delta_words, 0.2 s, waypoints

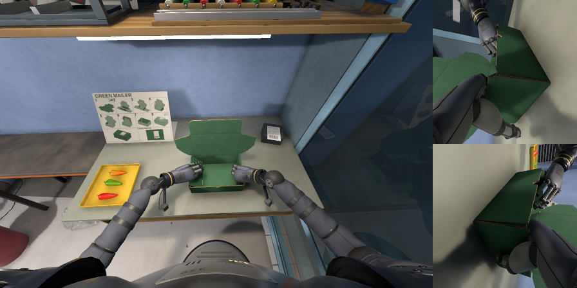R 120 671 366, 1 73 68, -100 6 -5, 3, tips 16 35 124, 21 54 125, 5 54 125, -13 52 121, -28 62 109. L -122 657 359, 13 74 66, -97 25 -8, 78, tips 15 -2 126, 21 -93 128, 4 -97 126, -12 -94 122, -28 -95 107. Base. Head 0 50. Camera 704, 0 77 64, 100 0 0

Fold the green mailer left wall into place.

R right 0 tipaway 0 close 3t502535482i498480490m500495498r502491495l500500500 L right 0 tipaway 1 tipright 1 close 1t500500500i500497499m500501500r500500500l500500500 B500500500
